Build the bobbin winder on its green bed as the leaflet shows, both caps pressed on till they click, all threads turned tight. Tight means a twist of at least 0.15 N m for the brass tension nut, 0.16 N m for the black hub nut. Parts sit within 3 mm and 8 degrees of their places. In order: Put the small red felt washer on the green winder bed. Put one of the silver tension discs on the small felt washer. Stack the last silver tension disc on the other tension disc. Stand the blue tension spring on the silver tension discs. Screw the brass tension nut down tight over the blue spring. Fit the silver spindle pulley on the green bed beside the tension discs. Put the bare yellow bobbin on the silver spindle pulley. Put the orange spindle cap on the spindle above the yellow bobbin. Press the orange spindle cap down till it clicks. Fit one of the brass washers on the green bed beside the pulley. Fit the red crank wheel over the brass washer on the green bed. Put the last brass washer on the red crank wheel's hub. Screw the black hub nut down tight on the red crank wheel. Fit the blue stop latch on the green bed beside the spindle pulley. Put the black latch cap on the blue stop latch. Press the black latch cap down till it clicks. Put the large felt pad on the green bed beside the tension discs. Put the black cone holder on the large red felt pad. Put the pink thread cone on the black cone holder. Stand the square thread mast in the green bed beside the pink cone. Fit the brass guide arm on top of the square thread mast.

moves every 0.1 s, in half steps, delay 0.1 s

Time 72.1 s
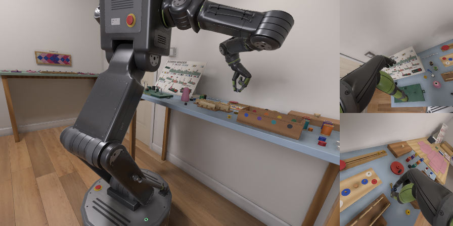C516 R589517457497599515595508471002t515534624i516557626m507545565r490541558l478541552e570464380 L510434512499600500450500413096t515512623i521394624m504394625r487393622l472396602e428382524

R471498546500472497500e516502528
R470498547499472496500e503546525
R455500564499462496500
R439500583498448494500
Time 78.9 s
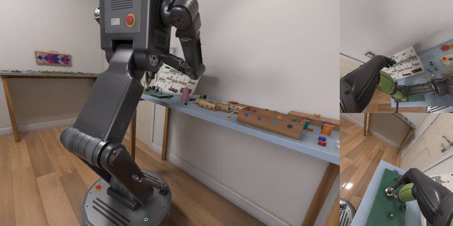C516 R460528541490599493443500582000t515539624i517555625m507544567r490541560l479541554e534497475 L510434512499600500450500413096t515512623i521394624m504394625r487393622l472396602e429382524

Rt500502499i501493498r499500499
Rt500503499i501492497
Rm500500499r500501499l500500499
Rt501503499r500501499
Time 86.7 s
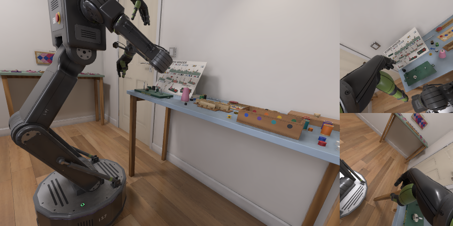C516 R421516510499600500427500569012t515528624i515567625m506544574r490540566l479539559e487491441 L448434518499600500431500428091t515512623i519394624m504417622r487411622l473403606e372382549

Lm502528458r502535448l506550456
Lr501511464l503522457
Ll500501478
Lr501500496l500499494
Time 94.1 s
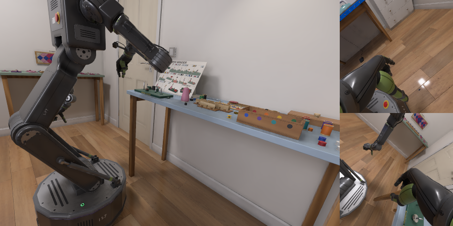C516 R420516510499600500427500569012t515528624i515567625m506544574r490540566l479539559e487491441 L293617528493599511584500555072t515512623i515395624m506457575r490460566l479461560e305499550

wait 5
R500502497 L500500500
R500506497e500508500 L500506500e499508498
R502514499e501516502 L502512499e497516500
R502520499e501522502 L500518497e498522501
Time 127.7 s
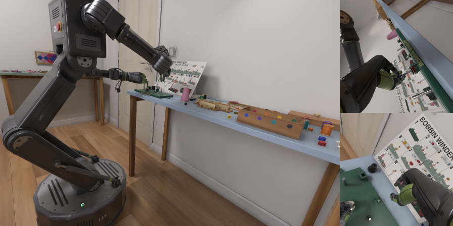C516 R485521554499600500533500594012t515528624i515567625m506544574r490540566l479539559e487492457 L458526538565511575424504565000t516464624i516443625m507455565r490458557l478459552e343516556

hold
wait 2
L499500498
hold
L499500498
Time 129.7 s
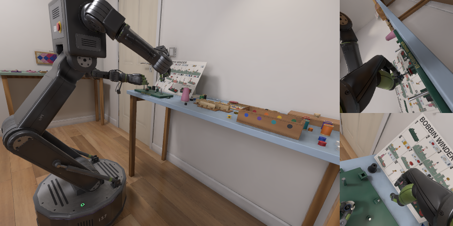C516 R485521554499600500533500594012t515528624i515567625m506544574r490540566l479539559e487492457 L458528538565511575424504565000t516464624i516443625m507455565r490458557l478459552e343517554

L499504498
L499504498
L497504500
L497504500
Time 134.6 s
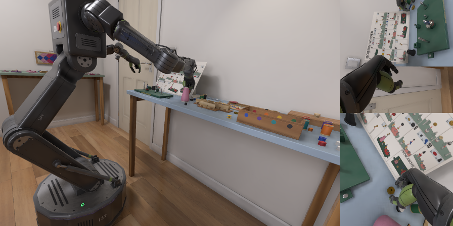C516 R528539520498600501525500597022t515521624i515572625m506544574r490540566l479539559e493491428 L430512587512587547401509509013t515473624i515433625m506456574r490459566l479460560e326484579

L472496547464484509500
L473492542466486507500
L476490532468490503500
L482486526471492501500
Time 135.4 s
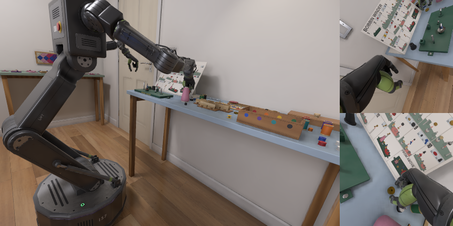C516 R528539520498600501525500597022t515521624i515572625m506544574r490540566l479539559e493491428 L421510601500600504400500491013t515473624i515433625m506456574r490459566l479460560e325478581

R499496498 L496494501497498500500
hold
hold
hold
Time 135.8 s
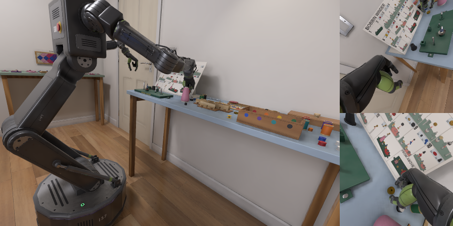C516 R528539520498600501525500597022t515521624i515572625m506544574r490540566l479539559e493491428 L420509602500600501401500489013t515473624i515433625m506456574r490459566l479460560e325477581

hold
hold
R497498500
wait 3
R499506498500498500500
R497514500
R497516500
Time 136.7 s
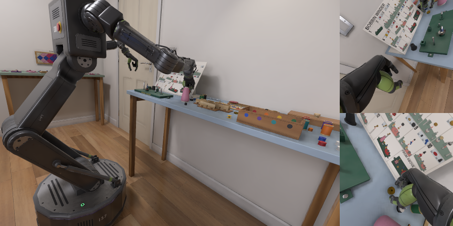C516 R528539521498600500525500597022t515521624i515572625m506544574r490540566l479539559e493491428 L420509602500600501401500489013t515473624i515433625m506456574r490459566l479460560e325477581

R499514498
R499510498 L499498498
R499506498
hold
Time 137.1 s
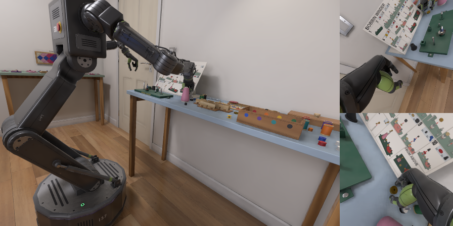C516 R528543521498600500524500597022t515521624i515572625m506544574r490540566l479539559e492492429 L420509602500600501401500489013t515473624i515433625m506456574r490459566l479460560e325477581

hold
hold
Rt500504500i500496500
hold
Rt500504500i500496500
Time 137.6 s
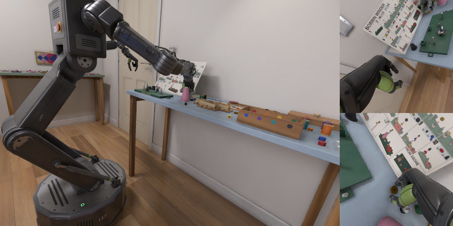C516 R528544521498600500524500597019t515523624i515570625m506544574r490540566l479539559e492493429 L420509602500600501401500489013t515473624i515433625m506456574r490459566l479460560e325477581

Rt500503500i500496500
Rt500503500i500496500
Ri500496500
Rt500503500i500498500
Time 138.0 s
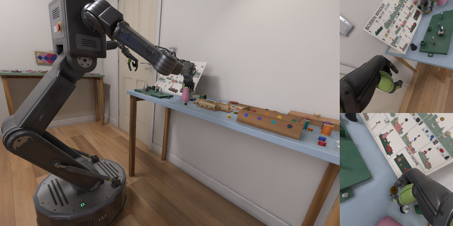C516 R528544521498600500524500597013t515527624i516566625m506544574r490540566l479539559e492493429 L420509602500600501401500489013t515473624i515433625m506456574r490459566l479460560e325477581

Rt500502500i500497499
Rt501506499i501493498m500500498r500500498l500500499
Rt501511497i502488496m500500497r500500497l501500497
Rt501512497i501489497m500500497r500500497
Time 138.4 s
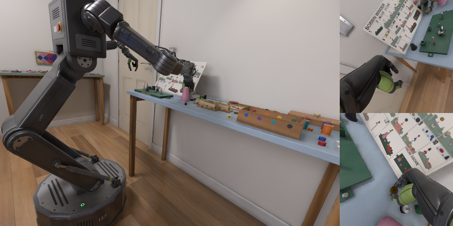C516 R528543521498600500524500597012t515527624i516564625m506544573r490540565l479539559e492493429 L420509602500600501401500489013t515473624i515433625m506456574r490459566l479460560e325477581

Rt501512497i501489497m500500497r500500497l501501497
Rm500500497r500500497 L499498498
Rm500500497r500500497l500500498
Rm500500497r500500497l500500498
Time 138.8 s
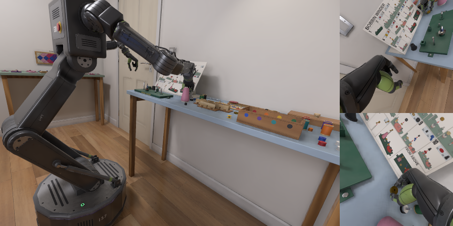C516 R528544521498600500524500597011t515528624i515564625m507544569r490540561l479540555e492493429 L420509602500600501401500489013t515473624i515433625m506456574r490459566l479460560e325477581

R499488498
R499474498m500500497r500501497l500501498
R482460503502494499500
R457452512500486500500m500500497l500501498
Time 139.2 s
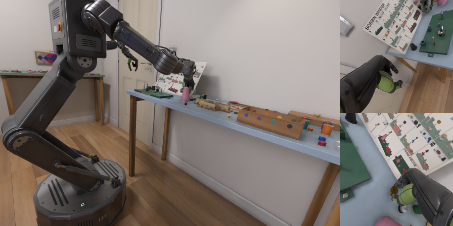C516 R527540521498600501524500597011t515528624i515564625m507544565r490541558l479541553e492492428 L420509602500600501401500489013t515473624i515433625m506456574r490459566l479460560e325477581

R428452523500480500500m500501498r499501499
R402456532500472500500e504492509
R384464537500466500500
R378466539500464500500r500501499
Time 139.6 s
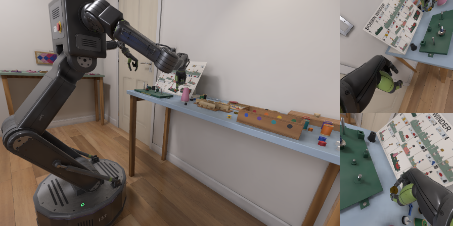C516 R510531526499600501506500600011t515528624i515564625m507545563r490542557l478541551e493490428 L420509602500600501401500489013t515473624i515433625m506456574r490459566l479460560e325477581

R375470539501462502500
R375470539500462503500
R379472538498464501500
R387474535500468500500
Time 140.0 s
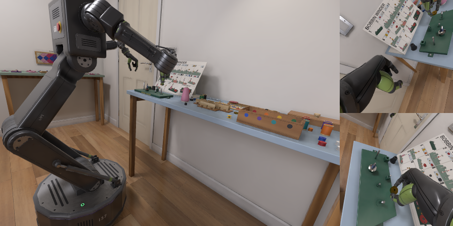C516 R483524534499600500478500598011t515528624i515564625m507545563r490542556l478541551e492491436 L420510602500600501401500489013t515473624i515433625m506456574r490459566l479460560e325477581

R401480530501474502500
R418486523501478502500
R439496517500484500500
R458506511500490500500
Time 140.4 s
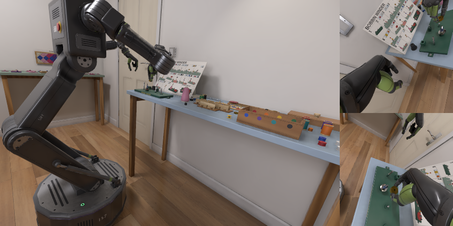C516 R462521540499600500460499591011t515528624i515564625m507545563r490542556l478541551e490493447 L420510602500600501401500489013t515473624i515433625m506456574r490459566l479460560e325477581

R478510504
R492508499501498502500
hold
hold
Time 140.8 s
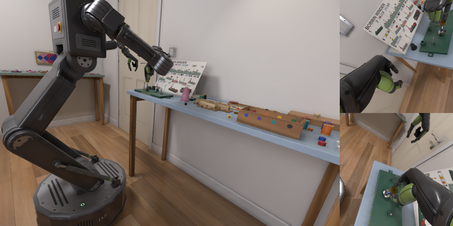C516 R458523542498600500457499590011t515528624i515564625m507545563r490542556l478541551e488494450 L420510602500600501401500489013t515473624i515433625m506456574r490459566l479460560e325477581

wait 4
R502498496
hold
hold
hold
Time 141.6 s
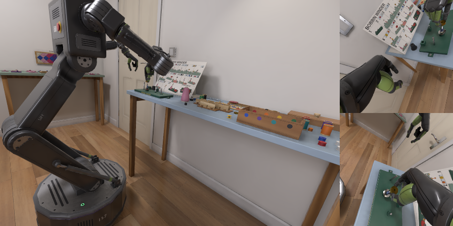C516 R459523542498600500457499590011t515528624i515564625m507545563r490542556l478541551e488494450 L420510602500600501401500489013t515473624i515433625m506456574r490459566l479460560e325477581

R500500497
R500504497499500498500
R502506496497500500500
R500506497
R500506497
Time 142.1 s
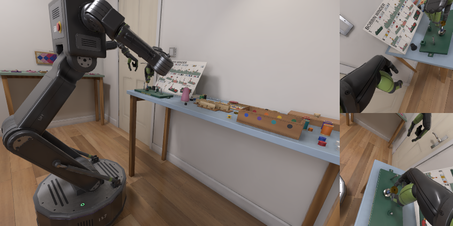C516 R459524541499600499457500590011t515528624i515564625m507545563r490542556l478541551e488494450 L420510602500600501401500489013t515473624i515433625m506456574r490459566l479460560e325477581

hold
R500502497
hold
R500504497
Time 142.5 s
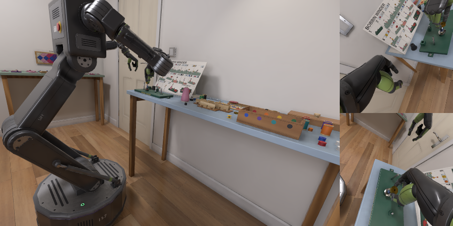C516 R459525541498600499457500590011t515528624i515564625m507545563r490542556l478541551e488495450 L420510602500600501401500489013t515473624i515433625m506456574r490459566l479460560e325477581

R500506497
R500508497
R500508497
R500506497
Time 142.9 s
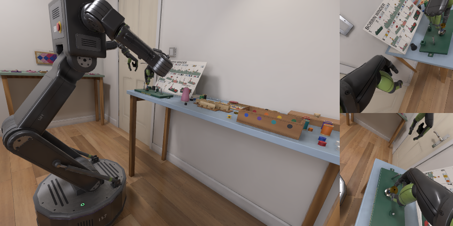C516 R459527541498600499457500590011t515529624i515564625m507545563r490542556l478541551e488496449 L420510602500600501401500489013t515473624i515433625m506456574r490459566l479460560e325477581

hold
R500498497
hold
hold
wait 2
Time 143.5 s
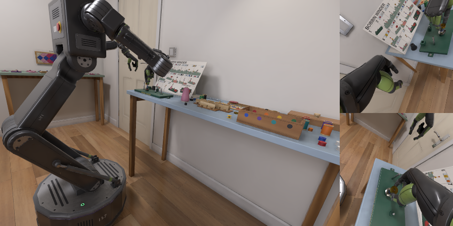C516 R459527541498600499457500590011t515529624i515564625m507545563r490542556l478541551e488496449 L420510602500600501401500489013t515473624i515433625m506456574r490459566l479460560e325477581

hold
R500498497500526500500t501514496i502487496
R500498497500554500500i502486496
R499498496502564499500t501515496
R500498497502560499500
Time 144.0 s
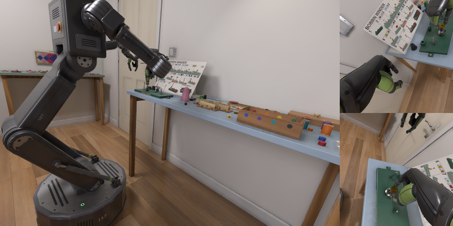C516 R459527541498600499481501598010t515529624i516564625m507545563r490542556l478541551e487497448 L420510602500600501401500489013t515473624i515433625m506456574r490459566l479460560e325477581

R500498497500538500500
hold
hold
hold
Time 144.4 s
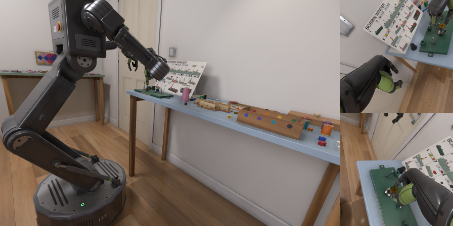C516 R459527541498600499504501600010t514529624i516564625m507545563r490542556l478541551e485500448 L420510602500600501401500489013t515473624i515433625m506456574r490459566l479460560e325477581

R479500478502500499500t502507498i501492498
R463504463502502499500t500499500i500499500
R485504466t500495501i501499500
R529500482t499491501i500504500
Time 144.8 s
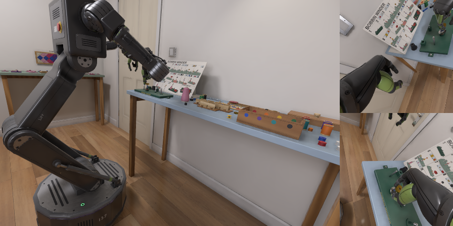C516 R454528537499600500505500600007t515532623i516564625m507545563r490542556l478541551e484502446 L420510602500600500401500489013t515473624i515433625m506456574r490459566l479460560e325477581

R547498493
R555500504i499501499
R553500533
R530502555i498489498
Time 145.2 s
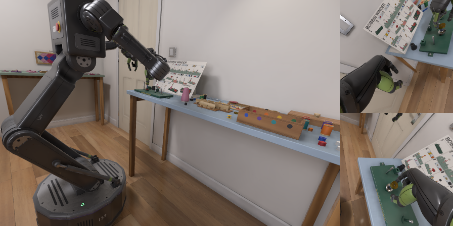C516 R462528538499600500504500600020t514525624i517575626m507545563r490542556l478541551e486500443 L420510602500600500401500489013t515473624i515433625m506456574r490459566l479460560e325477581

R490496544i499496499m500499503r500499502l500499501
R460496517i499500500m500499507r500499504l500499503
R454496501t501499501m500498507l500499503
R454496491t507500501i500502501m500500505
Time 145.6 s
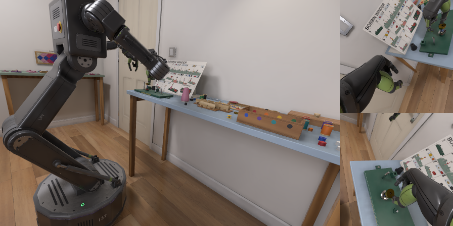C516 R462528546499600499505501600017t509524623i515568625m507544566r490541558l478540552e484500451 L420510602500600501401500489013t515473624i515433625m506456574r490459566l479460560e325477581

R456496463t513504501r500500502l500500502
R471498440t513509500
R506500451t504504500m500500501r500500502
R535500480t499501500m500500502r500500502l501500502
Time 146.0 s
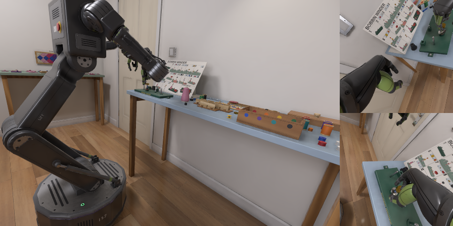C516 R454528537499600500505500600018t518524624i515570626m507544571r490541561l478540555e483502447 L420510602500600501401500489013t515473624i515433625m506456574r490459566l479460560e325477581

R548498495t497499500r500500502
R556498502r500500502
R551502530i498491499l500500502
R527500554i498488498r500499501
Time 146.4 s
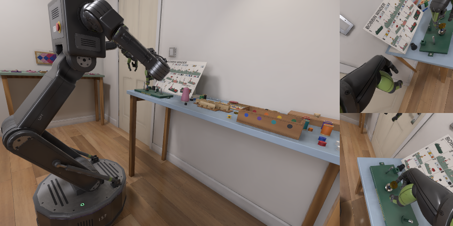C516 R462528538499600500504500600020t515524624i516575626m507544573r490541564l479540557e486501443 L420510602500600500401500489013t515473624i515433625m506456574r490459566l479460560e325477581

R490496544i499497499r500499501
R461496518i500501500m499500501r500499501l500499501
R454496501r500500501
R453498492
